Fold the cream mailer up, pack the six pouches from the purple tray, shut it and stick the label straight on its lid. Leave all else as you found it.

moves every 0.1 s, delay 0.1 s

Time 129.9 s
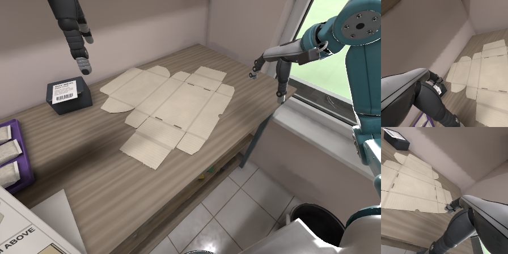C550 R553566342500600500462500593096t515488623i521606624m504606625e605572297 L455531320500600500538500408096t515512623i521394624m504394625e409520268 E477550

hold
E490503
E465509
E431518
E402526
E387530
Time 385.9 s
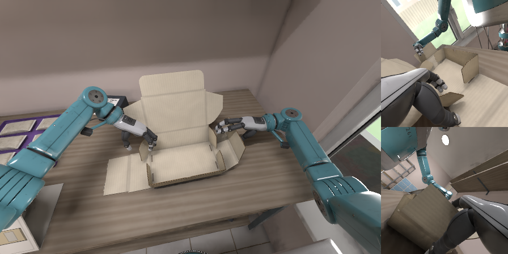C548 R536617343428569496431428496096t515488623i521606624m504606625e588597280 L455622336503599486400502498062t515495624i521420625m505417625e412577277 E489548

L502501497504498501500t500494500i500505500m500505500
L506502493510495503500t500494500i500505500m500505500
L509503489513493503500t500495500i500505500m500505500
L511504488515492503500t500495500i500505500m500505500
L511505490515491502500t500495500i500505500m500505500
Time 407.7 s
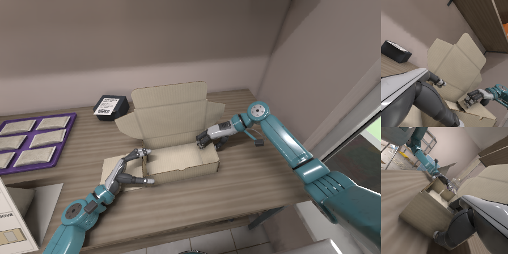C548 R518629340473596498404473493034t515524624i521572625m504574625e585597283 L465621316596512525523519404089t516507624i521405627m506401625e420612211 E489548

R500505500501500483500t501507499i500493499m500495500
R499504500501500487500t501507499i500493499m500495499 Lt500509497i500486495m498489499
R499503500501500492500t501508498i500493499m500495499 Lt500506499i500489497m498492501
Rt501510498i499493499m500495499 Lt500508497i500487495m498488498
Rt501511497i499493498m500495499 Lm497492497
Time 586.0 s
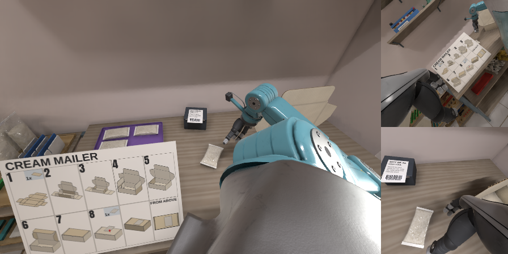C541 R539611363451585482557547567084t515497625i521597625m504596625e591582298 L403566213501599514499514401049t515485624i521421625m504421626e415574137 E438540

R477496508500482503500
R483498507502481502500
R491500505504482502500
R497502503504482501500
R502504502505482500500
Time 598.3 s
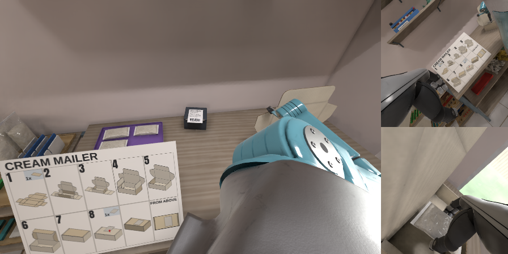C541 R605623363499600505598500519063t514507624i520585625m504584625e595579284 L403566213501599514499514401049t515485624i521421625m504421626e415574137 E438540

R499533501
R499527501
R500520501
R500511500
hold
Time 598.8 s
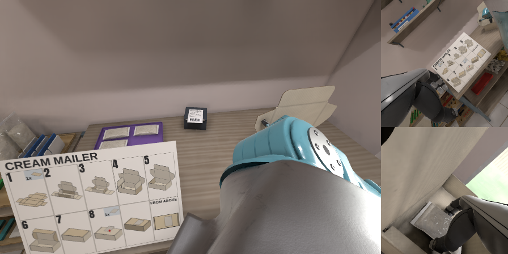C541 R604637364499600506598500519063t514507624i520585625m504584625e592584284 L403566213501599514499514401049t515485624i521421625m504421626e415574137 E438540

hold
hold
Rt502521498i500487499m500494499
Rt500499500i500500501m500500501
Ri500501500m500501500
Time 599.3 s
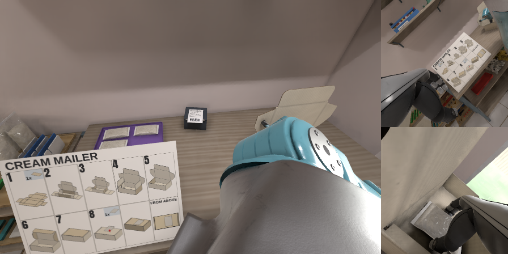C541 R604638364499600506598500519063t514506624i521585625m504584625e592585284 L403566213501599514499514401049t515485624i521421625m504421626e415574137 E438540

Rt500499500i500501500m500502500
R500500500t500499500i500502500m500502500
Rt500499500i500502500m500503500
Rt501495500i500506500m500506500
Rt501497500m500506500
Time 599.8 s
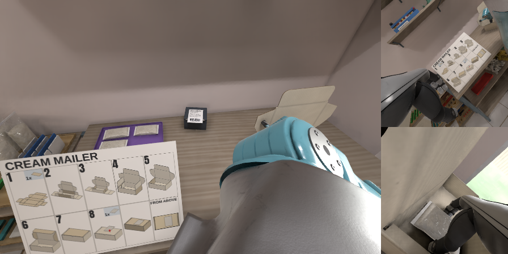C541 R604638364499600506598500519070t514503624i521589625m504588625e592585284 L403566213501599514499514401049t515485624i521421625m504421626e415574137 E438540

Rt501499500i500503500
Ri500499500m500501500
Rt500501500m500499500
Rt500501500
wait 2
R500490498502500501500
R501472495505500501500
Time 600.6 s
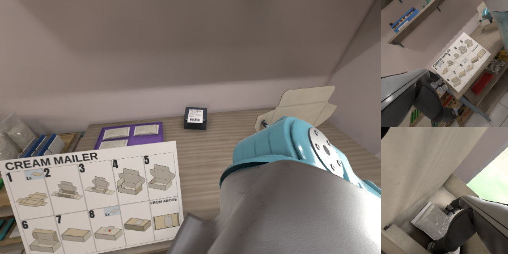C541 R604637364499600506598500519075t515501624i521592625m504592625e592585284 L403566213501599514499514401049t515485624i521421625m504421626e415574137 E438540

R502460493507500501500e508487484
R501456494507500502500e504493484
R493460494506498503500e498502488
R480468494504496504500e497504493
R466479495500494506500e499502501
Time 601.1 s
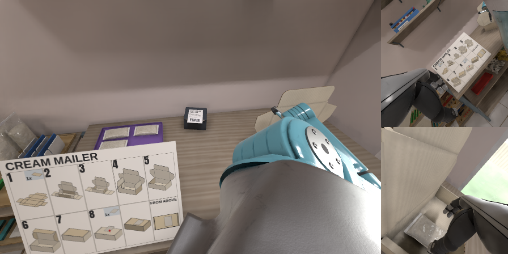C541 R602617361495598518598501521075t515501624i521591625m504592625e593582276 L403566213501599514499514401049t515485624i521421625m504421626e415574137 E438540

R455491497497492507500
R450498499495491508500e501500514
R448501500495490508500e500500518
R448501500494490508500e498504521
R447501500494490508500e496505524
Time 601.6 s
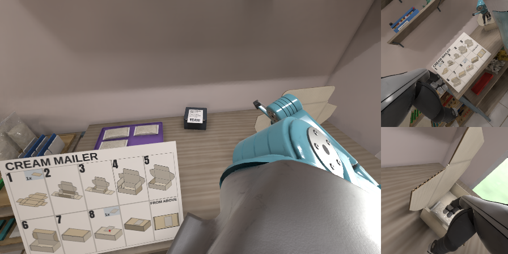C541 R577613360480597510592515535075t515501624i521591625m504592625e593583281 L403566213501599514499514401049t515485624i521421625m504421626e415574137 E438540

R447501501495489508500e498499527
R448501504495488507500e503489531
R448501506496487505500e499490536
R448500509497485504500e488502538
R448500513497484504500
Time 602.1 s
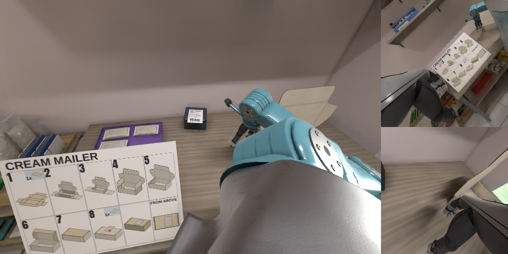C541 R548613361469595496580529552075t515501624i521591625m504592625e592581297 L403566213501599514499514401049t515485624i521421625m504421626e415574137 E438540

R448500515498483503500
R449500516499482502500
R449500515501482501500
R448500512502482501500e481488537
R447501509504482501500e481485535
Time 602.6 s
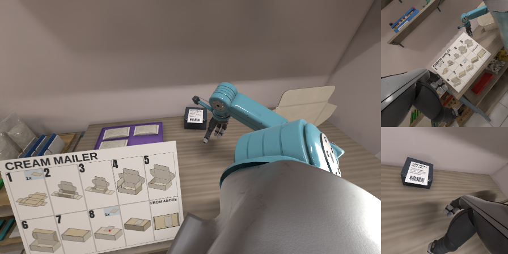C541 R523613368469594485561532573075t515501624i521591625m504592625e582581319 L403566213501599514499514401049t515485624i521421625m504421626e415574137 E438540

R447502506505482502500e480485532
R447502503507482502500
R446502500508483502500
R446504498508483502500
R448507497509483502500
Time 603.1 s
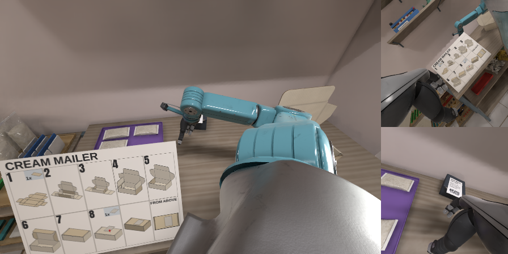C541 R492615371474595485530523593075t515501624i521591625m504592625e570572338 L403566213501599514499514401049t515485624i521421625m504421626e415574137 E438540

R451510495509484502500
R453513494508484502500
R451518491508483502500
R450522488508483502500
R451524487509483501500
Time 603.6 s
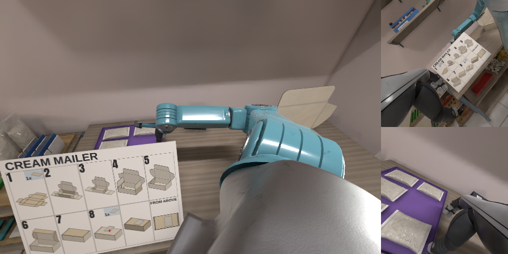C541 R469621369476597492503509600075t515501624i521591625m504592625e553574346 L403566213501599513499513401049t515485624i521421625m504421626e415574137 E438540

R460520488508486501500
R478510493
R493503497
hold
hold
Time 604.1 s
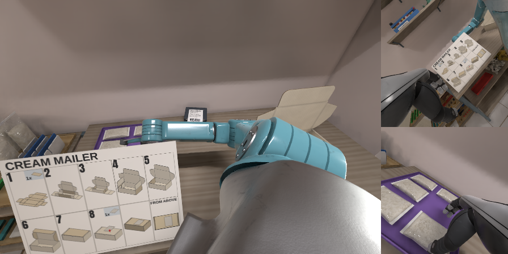C541 R453628365477597497485500599075t515501624i521591625m504592625e542585342 L403566213501599514499514401049t515485624i521421625m504421626e415574137 E438540

R492503494
R486507490
R487512491
R492515494
R496516497499500501500
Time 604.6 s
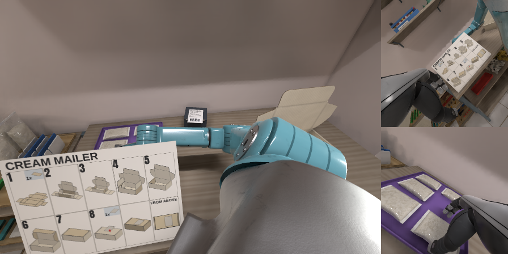C541 R448632362476597497485500599075t515501624i521591625m504592625e538589340 L403566213501599514499514401049t515485624i521421625m504421626e415574137 E438540

R499516499
R500510500
hold
R500502499
Rt500498500
Rt500502500i500497500m500497500
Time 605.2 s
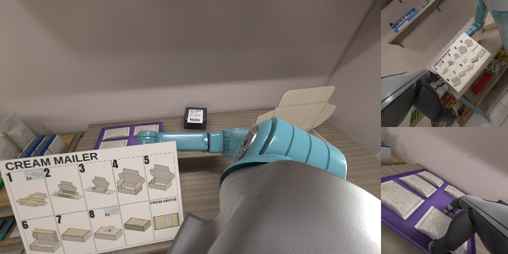C541 R448637362475597497485500599073t515503624i521591625m504591625e537591338 L403566213501599514499514401049t515485624i521421625m504421626e415574137 E438540

Rt500504500i500495500m500495500
hold
Rt500499500i501500500m500495500
Rt500499500m500495500
Rt500508500i500495500m500498500
Rt501525499i499485500m500494500
Rt502538494i499476498m500489499
Rt503541492i499473497m500486498
